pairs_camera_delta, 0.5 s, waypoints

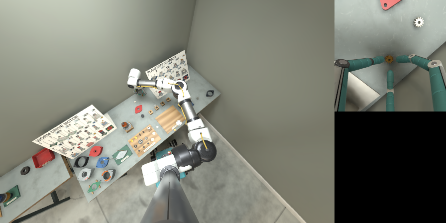R -250 -177 1113, -2 33 94, -79 -59 18, 29, tips 0 -21 200, 18 10 200, -18 10 199. Base. Camera 1012, 0 -36 -93

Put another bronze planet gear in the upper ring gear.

position x=+1 y=+10 z=+23 rotation rx=+0.2 ry=-0.1 rz=+0.1 grip=-1 thumb thumb_x=+0 thumb_y=+0 thumb_z=+0 index index_x=+0 index_y=+0 index_z=+0 middle middle_x=+1 middle_y=-1 middle_z=+0 | base forward=+0 left=+0 turn_left=+0.0
